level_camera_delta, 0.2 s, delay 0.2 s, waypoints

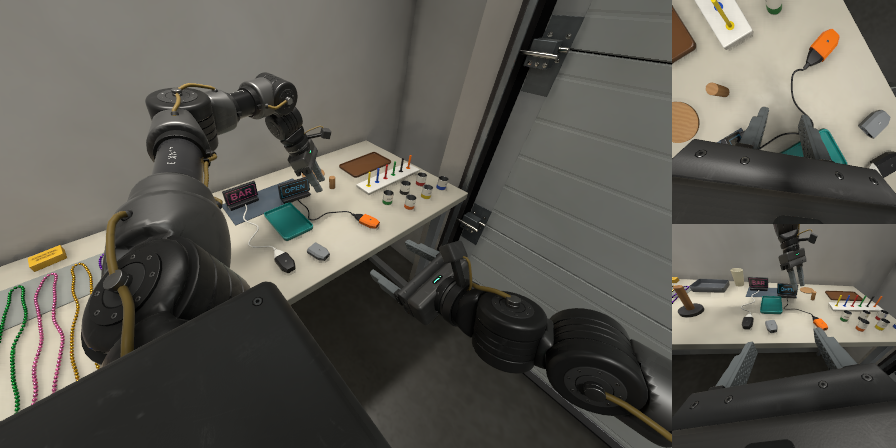R 110 391 340, -49 31 81, 77 -28 58, 80. L -51 462 717, 40 92 3, -11 8 -99, 43. Camera 1368, 0 66 75, 100 0 0

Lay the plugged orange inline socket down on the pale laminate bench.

R499500499501500501500 L430490530499467483497
